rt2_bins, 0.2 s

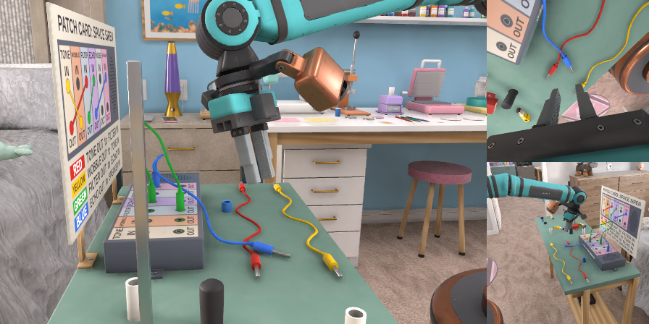R 738 314 132, -25 17 -95, -56 -83 0, 27. Camera 725 934 300, 6 -97 -24, -100 -6 1

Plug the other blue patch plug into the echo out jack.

0 127 127 111 133 140 187 192
